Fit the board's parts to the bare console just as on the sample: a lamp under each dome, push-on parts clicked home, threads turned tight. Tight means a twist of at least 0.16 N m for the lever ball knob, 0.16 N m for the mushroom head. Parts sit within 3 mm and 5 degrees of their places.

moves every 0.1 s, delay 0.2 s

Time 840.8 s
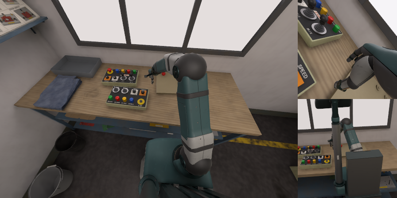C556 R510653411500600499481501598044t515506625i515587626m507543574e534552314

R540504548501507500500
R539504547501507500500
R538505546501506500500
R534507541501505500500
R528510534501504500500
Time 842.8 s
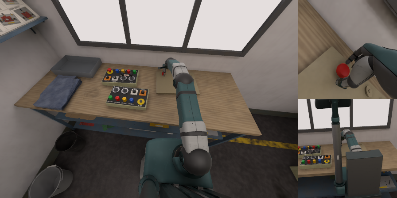C556 R540671448500600500499500600031t515514624i515577626m507543574e544590336

Rt500504500i500495500
Rt500504500i500494500
Rt500505500i500497500
Ri500495499
Rt501509498i501491497m500500497
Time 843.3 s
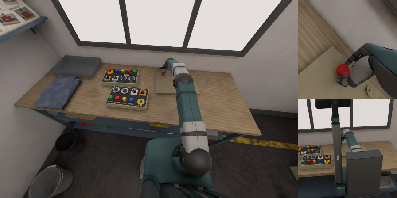C556 R540671448500600500499500600023t515518625i515570626m507543574e544590336

Rt501513497i502486496
Rm500500497
R500498499t501514497m500500497
R498491496m500500497
R495484491500499500500t501514498i501487497m500500497
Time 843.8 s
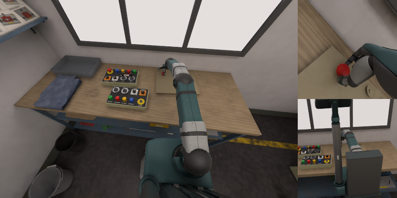C556 R540671448500600500499500600022t515519624i516569625m507543570e544590336

R487482480500498500500
R480484468500497500500m500500497
R472486456499495500500
R467488448499494500500m500500497
R465489444499494500500
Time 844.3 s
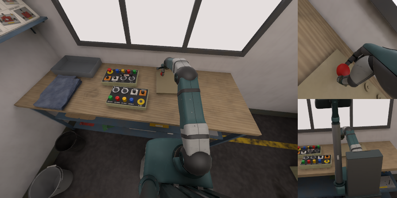C556 R532664436500600501495499600022t515520624i515569625m507544566e541571328

R465490443499493500500
R464490443499493500500m500501498
R463490443499492500500
R463490443499492500500
R463490444499491500500
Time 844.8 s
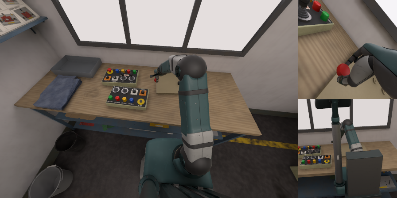C556 R516659410500600501484499599022t515520624i515569625m507544563e536553315

R463490444499490500500
R462489444499490500500
R462489443499489500500
R463490444499489500500
R466494450499490500500
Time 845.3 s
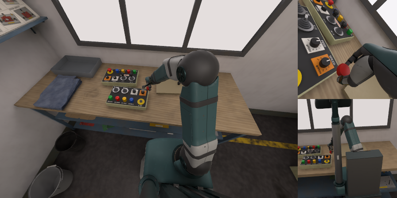C556 R496653378500600501466499594022t515520624i515569625m507544563e530537294

R470499458499491500500
R478507471499493500500
R486512483
R493510492
R497504497500499500500
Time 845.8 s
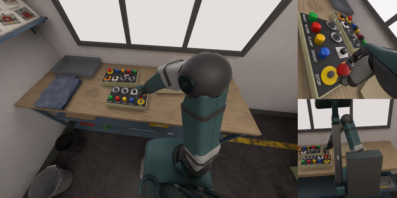C556 R485653360500600501453500588022t515520624i515569625m507544563e528534285

hold
R499500499500500500500
R499501500
R500503501499501501500
R501506501499502501500
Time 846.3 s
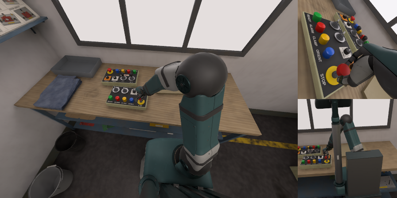C556 R483655359500600500452500588022t515520624i515569625m507544563e527534286

R501508501
R500509500
R500507500t500513497m500501500
R500506500
R501504500
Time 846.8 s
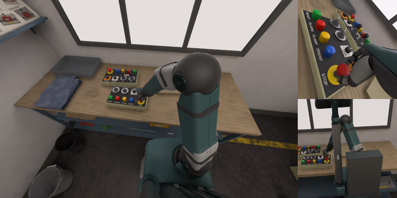C556 R483659359499600499454500589022t515520624i515569625m507545563e526536289

hold
hold
R497500484500497499500t500510499i501490498
R495499473501494499500t500503500i500497500
R498500480t501496500i501498499
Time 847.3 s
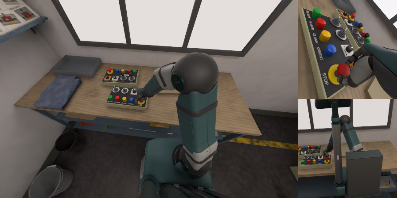C556 R484660359499600499454500589022t514520624i515570625m507545563e525536289

R505501497500501500500t500490501i501494499
R512501508499504500500t500491500i501494499
R517501509499505500500t500496500
R521500504499504500500i500493499
R519500502500504500500i500490499
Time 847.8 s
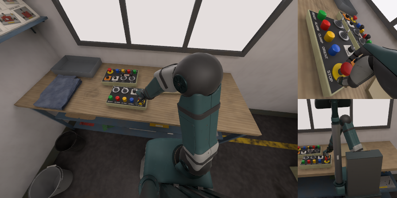C556 R485659356500600500452499588032t514517624i515582626m507545563e526535287

R504501516i501488499
R488500530i501488499
R484500521500498499500i501497500m500500501
R488500500500497500500i500504500m500499505
R488499488500496500500i500506501
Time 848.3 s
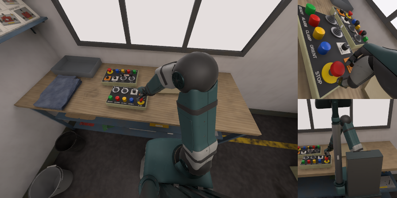C556 R485660364500600500455500589030t512513624i515571625m507545563e526537291

R484500489500496500500t506505501m500499505
R482500496500496500500
R484500497500497501500t507509500
R499500483t505511500
R513500470t503511499
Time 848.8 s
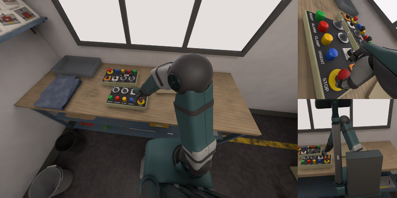C556 R478660360500600500450501586035t516511625i515577626m507544569e523538291

R517499479500501500500t500503500m500500501
R512500500500502500500t498498500m500500503
R512501512500504500500t497496500
R518500511500505500500i499495499
R521500505500505500500
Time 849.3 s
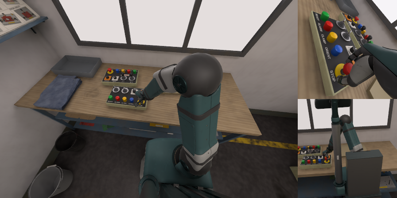C556 R484660355500600500451500587030t516518624i516581626m507544571e526535287

R518501503500504500500i499491499
R504501517i500489499
R489500530i500489499
R484500521499499499500i500496500
R488500500500497500500i500502501m500500501
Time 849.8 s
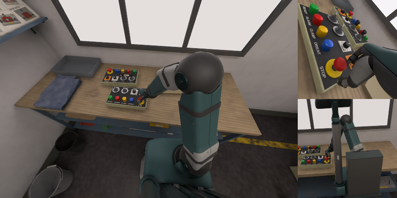C556 R487660363500600500456499590028t515516624i515574625m507544572e526537291

R488499488501496500500t503505500i501504501
R485500489501496500500
R482500496500496500500t506507500i500502500
R484500498500497500500t507509500
R498500484t505511500
